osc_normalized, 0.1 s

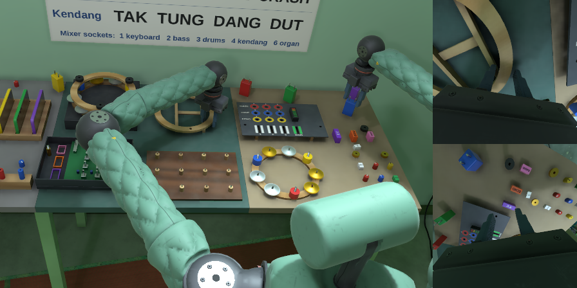R 963 -169 156, 0 1 -100, -71 -71 0, 44. L 900 325 18, 0 0 -100, -41 -91 0, 38. Base. Camera -487 271 1166, 74 1 -67, 10 -99 10

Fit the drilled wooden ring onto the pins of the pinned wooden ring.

[0.000, 0.000, 0.000, 0.000, 0.000, 0.000, 0.20, 0.000, -0.002, -0.002, 0.002, -0.001, -0.007, 0.31, 0.000, 0.000, 0.000]
